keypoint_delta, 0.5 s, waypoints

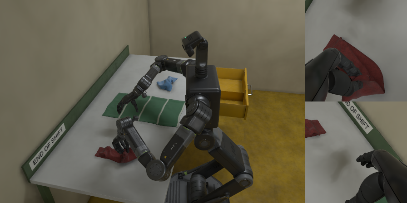R -204 1001 1382, -9 100 -2, -98 -9 -20, 96, tips 15 -12 123, 21 106 124, 4 106 125, -12 106 122, -28 104 102. L -201 1072 1103, 28 94 -18, 76 -33 -55, 4, tips 12 -35 125, 20 -52 126, 4 -55 126, -13 -48 122, -27 -49 110. Base. Camera 1932, -3 56 83, 100 5 0

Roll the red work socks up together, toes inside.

R500500500500500500500500500t500500500i500500500m500501500r500500500l500501500 L450524527552473511558478495t505473490i500514495m500508497r500500500l500500500 B500500500
